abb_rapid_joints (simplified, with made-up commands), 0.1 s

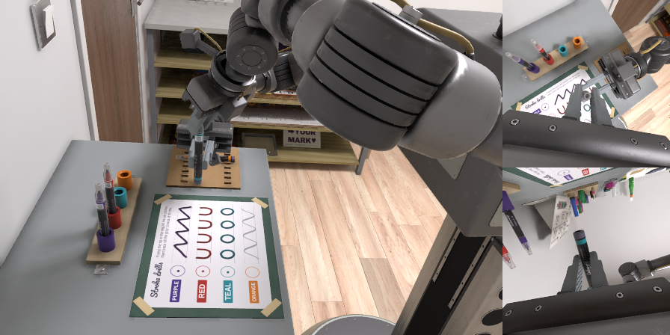R joints 51 40 -62 101 -19 22 60, 551 -39 1030, 16 99 1, -99 16 0, 14. L joints 112 11 -92 100 -66 1 135, 553 -36 1111, 33 -38 -86, -75 -66 0, 14. Torso joints 728. Base. Camera 573 623 1481, -15 -81 -57, -99 12 9
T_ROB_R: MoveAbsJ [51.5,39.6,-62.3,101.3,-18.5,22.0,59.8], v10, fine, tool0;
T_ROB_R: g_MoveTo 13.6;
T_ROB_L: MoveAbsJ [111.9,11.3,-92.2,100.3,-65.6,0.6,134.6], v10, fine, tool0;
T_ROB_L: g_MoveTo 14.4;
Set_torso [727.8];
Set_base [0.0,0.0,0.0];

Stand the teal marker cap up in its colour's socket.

T_ROB_R: MoveAbsJ [51.1,40.1,-62.3,101.1,-18.4,22.8,59.4], v20, fine, tool0;
T_ROB_R: g_MoveTo 29.6;
T_ROB_L: MoveAbsJ [111.2,11.3,-92.4,100.3,-65.3,0.3,134.3], v50, fine, tool0;
T_ROB_L: g_MoveTo 0.4;
Set_base [0.1,0.0,0.0];
